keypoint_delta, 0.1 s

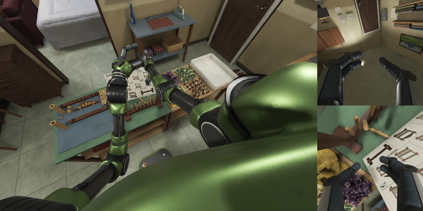R -62 752 630, -16 99 -4, -96 -14 25, 44, tips 0 -31 145, 12 30 147, -12 30 147. L -87 311 468, 64 -23 73, -77 -27 59, 39, tips 0 29 145, 12 -28 146, -12 -27 146. Base. Head -26 61. Camera 942, 0 88 48, 100 0 0

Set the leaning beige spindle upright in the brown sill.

R481507489511493468499490427t500500500i500500500m500500500 L500500500497499502503501497t500500500i500500500m500500500 B500500500 E500500
